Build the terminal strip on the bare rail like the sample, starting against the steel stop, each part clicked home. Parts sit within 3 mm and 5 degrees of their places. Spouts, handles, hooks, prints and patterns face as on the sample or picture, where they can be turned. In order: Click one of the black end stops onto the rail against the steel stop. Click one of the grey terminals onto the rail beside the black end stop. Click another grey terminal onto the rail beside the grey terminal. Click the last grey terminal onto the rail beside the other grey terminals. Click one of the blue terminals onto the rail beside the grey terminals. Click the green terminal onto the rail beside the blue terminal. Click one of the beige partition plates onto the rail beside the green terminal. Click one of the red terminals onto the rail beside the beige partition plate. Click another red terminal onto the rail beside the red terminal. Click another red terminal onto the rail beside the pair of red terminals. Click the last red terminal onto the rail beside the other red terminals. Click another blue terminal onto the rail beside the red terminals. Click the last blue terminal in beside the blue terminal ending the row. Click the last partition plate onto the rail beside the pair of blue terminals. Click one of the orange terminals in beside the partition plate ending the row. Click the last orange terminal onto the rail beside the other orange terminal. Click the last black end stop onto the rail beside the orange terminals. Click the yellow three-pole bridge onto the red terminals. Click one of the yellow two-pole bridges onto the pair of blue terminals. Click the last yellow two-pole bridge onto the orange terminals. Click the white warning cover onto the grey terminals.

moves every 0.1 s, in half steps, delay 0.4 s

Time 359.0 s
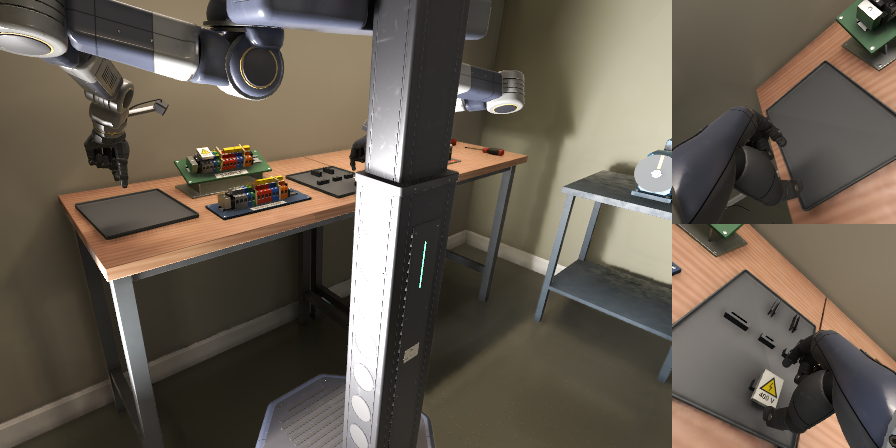C523 R525592582497600502433496574037t515511624i515582625m506543574r490540566l479539559e612523526 L375574480499600500564501423028t515483625i515423625m506457574r490460566l479461559e405493388

R502522501e495492516
R502526501t500504500i500496500e496500512
R501522498499500502500t500505500i500495500e496508505
R501514498t500505500i500495500
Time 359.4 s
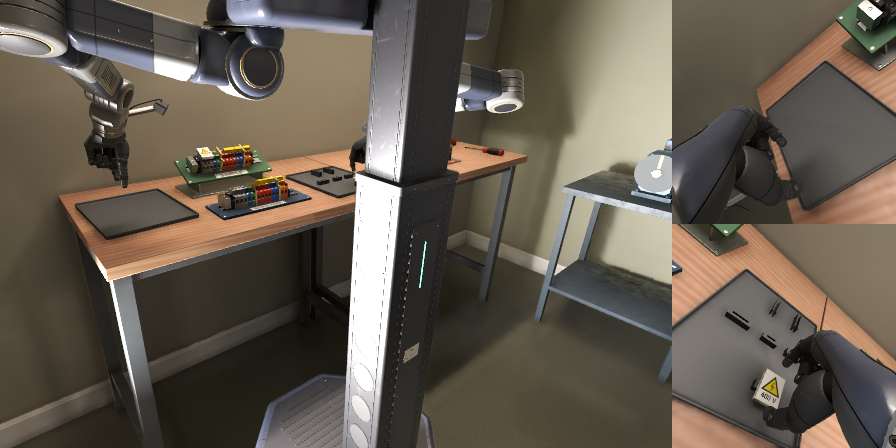C523 R525593582497600502433497574037t515511624i515582625m506543574r490540566l479539559e612522527 L375574480499600500564501423028t515483625i515423625m506457574r490460566l479461559e405493388

Rt500504500i500495500
R501500498t500504500
Rt500501500
Rt500506499i500493499m500500499r500500499l500500499
